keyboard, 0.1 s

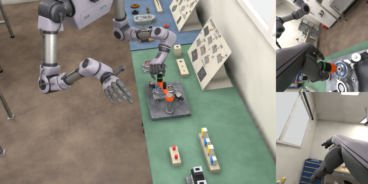R -98 868 947, 59 44 -67, -7 -80 -59, 96, tips 15 -12 123, 26 105 124, 5 106 125, -16 106 122, -40 102 103. L 40 1156 1440, 16 91 -38, 82 9 57, 27, tips 15 -17 124, 23 -75 126, 5 -44 72, -11 -40 64, -27 -38 58. Base. Camera 1333, -5 66 75, 100 7 0

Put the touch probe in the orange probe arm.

L> a1 r6 w1 x1 middle 0 0 1
